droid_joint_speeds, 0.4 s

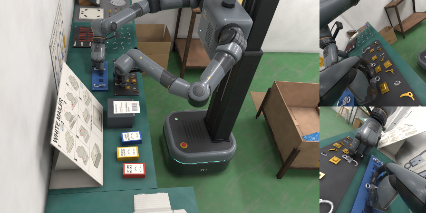R joints 67 32 -60 69 94 -59 -37, 660 -2 16, -1 -1 -100, 21 98 -1, 5, tips 18 30 107, 25 59 109, 6 44 64, -14 42 57. L joints 41 49 -40 101 86 -71 -40, 560 114 9, 0 2 -100, -11 99 2, 5, tips 17 -31 107, 25 -62 109, 6 -43 75, -13 -40 66. Torso joints 547. Camera 687 1324 1040, -20 -69 -69, -98 17 11

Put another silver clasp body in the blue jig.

[0.00, 0.00, 0.00, 0.00, 0.00, 0.00, 0.00, 0.90, -0.001, -0.011, 0.001, 0.003, 0.015, 0.002, 0.000, -0.001, 0.005, 0.000, 0.001, 0.004, 0.00, 0.00, 0.00, 0.00, 0.00, 0.00, 0.00, 0.98, 0.001, 0.004, -0.002, 0.002, 0.005, -0.005, 0.000, 0.000, -0.003, 0.000, 0.000, 0.000, 0.000]
